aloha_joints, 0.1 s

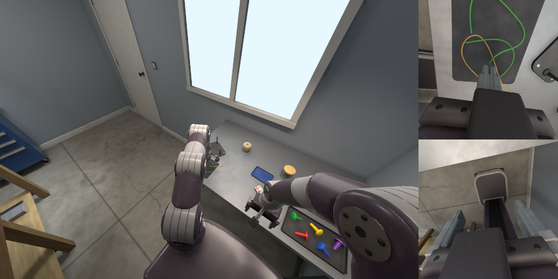R joints -41 11 21 122 0 26 41, 286 4 1133, 0 0 -100, 0 -100 0, 94. L joints 31 66 14 74 -3 16 61, 481 445 917, 14 10 -99, 99 -1 13, 2. Torso joints 888. Camera 8 52 1768, 57 43 -70, 61 -79 0
[0.541, 1.151, 0.250, 1.298, -0.046, 0.275, 1.072, 0.02, -0.707, 0.194, 0.363, 2.123, -0.002, 0.462, 0.709, 1.00, 0.888]

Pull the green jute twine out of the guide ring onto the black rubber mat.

[0.582, 1.190, 0.285, 1.303, -0.029, 0.196, 1.016, 0.00, -0.707, 0.195, 0.363, 2.123, -0.002, 0.462, 0.708, 1.00, 0.888]
